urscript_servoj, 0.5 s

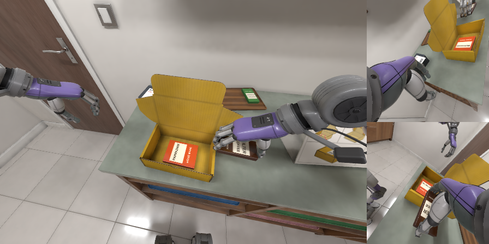R joints 112 80 -90 140 99 -53 -19, 325 -157 993, 0 -1 -100, 25 97 -1, 96, tips 14 -13 122, 21 109 123, 4 108 124, -12 108 121. L joints 64 86 -34 112 106 -63 -28, 434 320 1024, 0 0 -100, -64 76 0, 39, tips 15 -20 124, 21 -74 125, 4 -74 125, -13 -75 122. Torso joints 438. Base. Head 0 50. Camera 161 0 1317, 64 0 -77, 0 -100 0
servoj([1.9520, 1.4014, -1.5675, 2.4456, 1.7230, -0.9320, -0.3398]) # right
rq_move(0) # right
set_thumb([0.014, -0.013, 0.122]) # right
set_index([0.021, 0.109, 0.123]) # right
set_middle([0.004, 0.108, 0.124]) # right
set_ring([-0.012, 0.108, 0.121]) # right
servoj([1.1244, 1.5007, -0.5907, 1.9611, 1.8468, -1.0969, -0.4946]) # left
rq_move(150) # left
set_thumb([0.015, -0.020, 0.124]) # left
set_index([0.021, -0.074, 0.125]) # left
set_middle([0.004, -0.074, 0.125]) # left
set_ring([-0.013, -0.075, 0.122]) # left
set_torso([0.438])
set_base([0.000, 0.000, 0.0000])
set_head([0.0000, 0.8735])

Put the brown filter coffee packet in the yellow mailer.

servoj([1.9591, 0.9022, -1.6036, 2.3727, 1.3843, -0.9022, 0.1802]) # right
rq_move(13) # right
set_thumb([0.013, 0.008, 0.125]) # right
set_index([0.020, 0.091, 0.127]) # right
set_middle([0.005, 0.097, 0.126]) # right
set_ring([-0.011, 0.104, 0.122]) # right
servoj([1.1229, 1.5018, -0.5919, 1.9606, 1.8486, -1.0947, -0.4967]) # left
set_middle([0.004, -0.073, 0.125]) # left
set_base([0.000, 0.000, -0.0002])
